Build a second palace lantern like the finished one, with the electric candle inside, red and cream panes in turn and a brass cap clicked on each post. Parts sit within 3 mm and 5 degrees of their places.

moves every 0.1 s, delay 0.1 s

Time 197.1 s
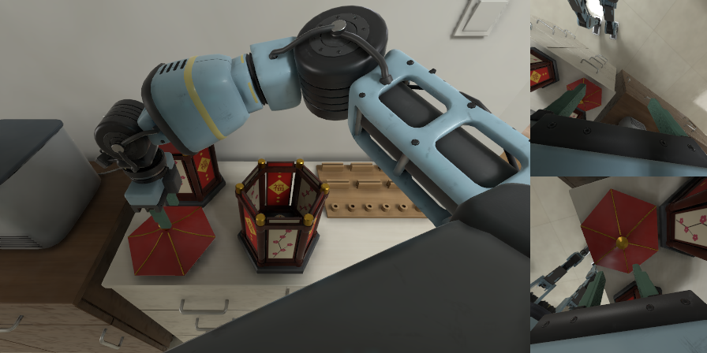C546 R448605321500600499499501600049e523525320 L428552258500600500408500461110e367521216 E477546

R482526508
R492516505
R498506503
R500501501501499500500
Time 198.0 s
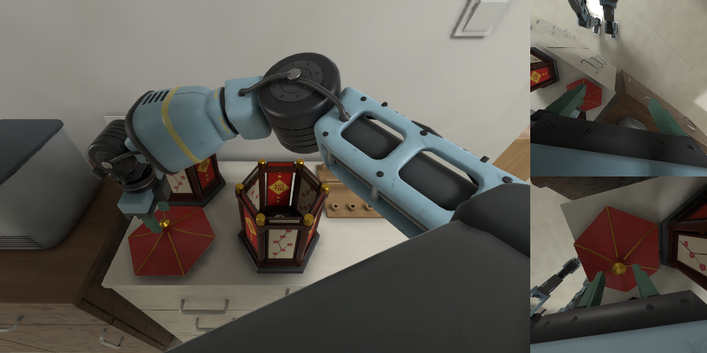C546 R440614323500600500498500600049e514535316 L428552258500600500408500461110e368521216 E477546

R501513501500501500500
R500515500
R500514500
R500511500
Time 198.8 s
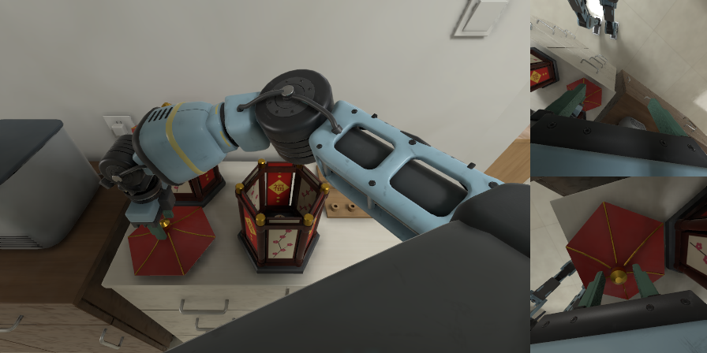C546 R441621324500600500499500600049e513540316 L428552258500600500408500461110e367521216 E477546

hold
hold
hold
R500498500
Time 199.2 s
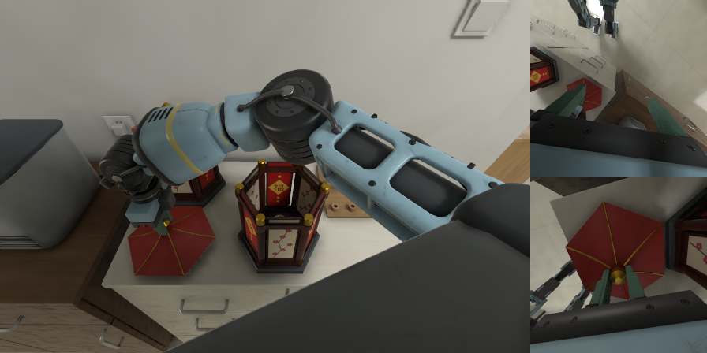C546 R441621324500600500499500600025e513540315 L428552258500600500408500461110e368521216 E477546

R500486500
R500470501
R501455500
R503448499e507467499
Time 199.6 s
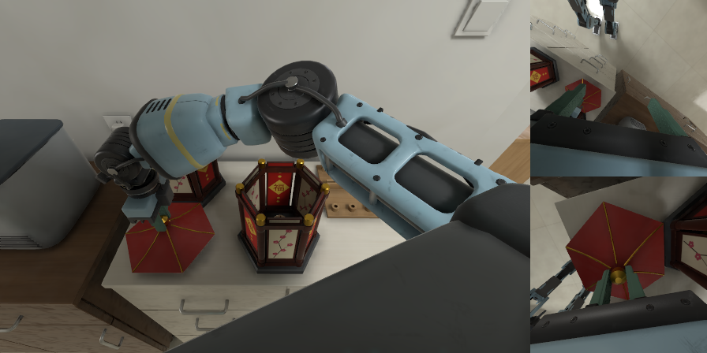C546 R441615324500600500499500600025e514536316 L428552258500600500408500461110e368521216 E477546

R506446498
R511448497
R518452495
R524452495
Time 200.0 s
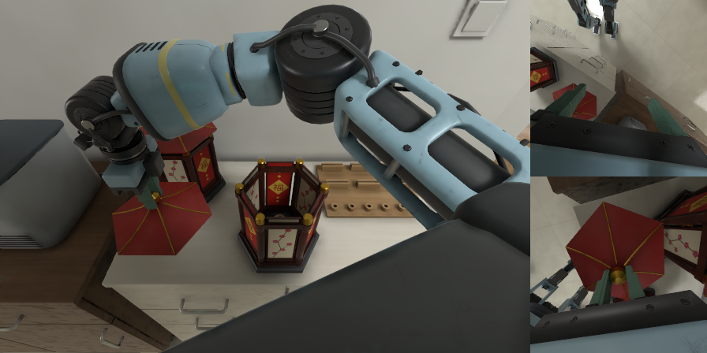C546 R443593323500600500498500600025e519522317 L428552259500600500408500461110e367521216 E477546

R531457492
R537462490
R542467491
R545471492e545478503
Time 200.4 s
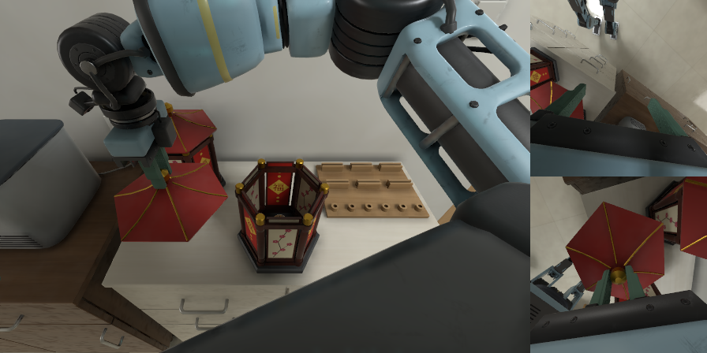C546 R457574320500600501498499600025e533509319 L428552259500600500408500461110e367521216 E477546

R548475495e547481501
R549479500e549486500
R551482505e551491499
R552489510
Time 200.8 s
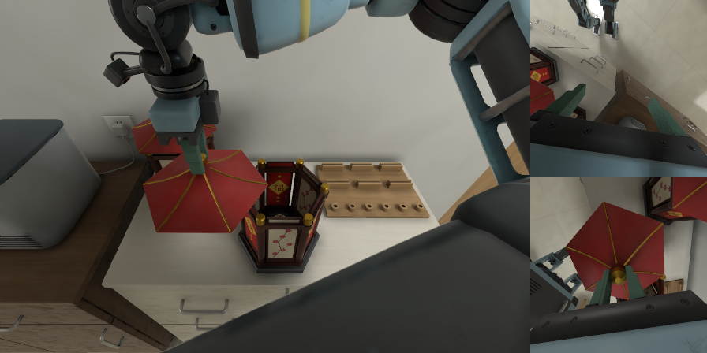C546 R477562318500600501498499600025e554501320 L428552258500600500408500461110e367521216 E477546

R552493515
R550498518
R546508517
R539517515e538514497
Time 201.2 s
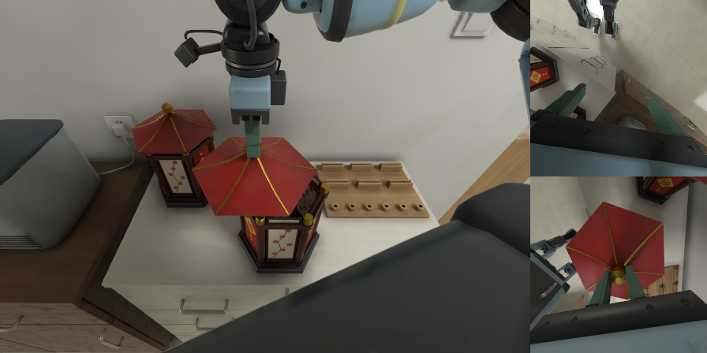C546 R499559324500600501498499600025e577502319 L428552258500600500408500461110e367521216 E477546

R524523509e523512499
R508523504e507511503
R500515501e500506503
R499505500e501502501
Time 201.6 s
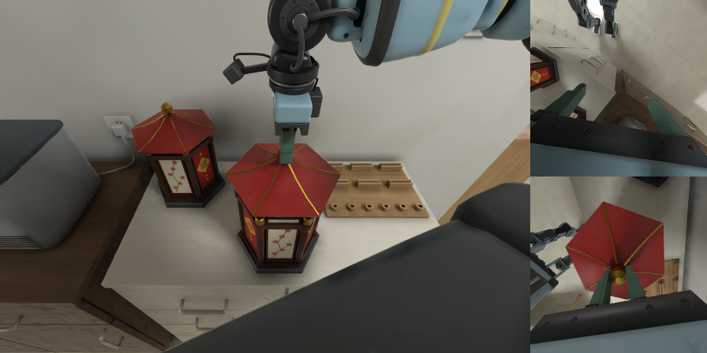C546 R511568329500600501498499600025e587508320 L428552258500600500408500461110e367521216 E477546

Re500500500
hold
hold
hold
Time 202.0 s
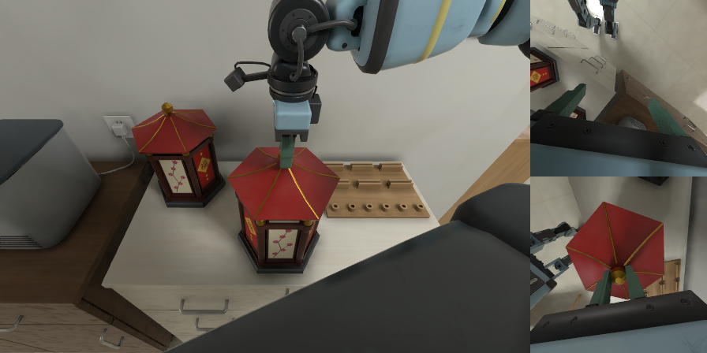C546 R511570329500600501498499600025e587509320 L428552258500600500408500461110e367521216 E477546

hold
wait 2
R500501499
R500503499
R500505499
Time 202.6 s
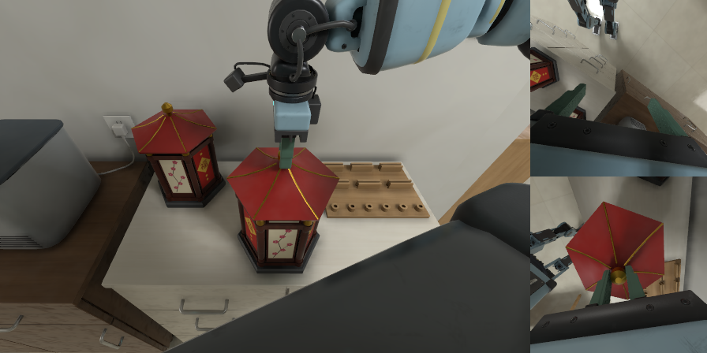C546 R511570329500600501498499600025e587509320 L428552258500600500408500461110e367521216 E477546

R500505500
R500504500
R500504500
R500504499
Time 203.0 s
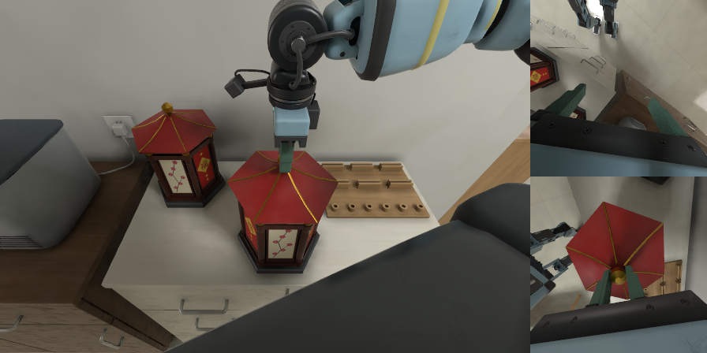C546 R511573329500600501498499600025e587510320 L428552258500600500408500461110e367521216 E477546

R500504499
hold
R500501500
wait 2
R500501500500500500521
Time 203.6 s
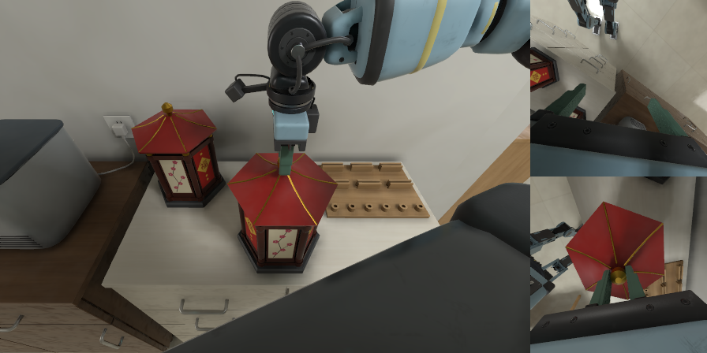C546 R510574329500600501499499600025e587511321 L428552258500600500408500461110e367521216 E477546

R500499500
R500490500
R501478500
R507468498e507487491
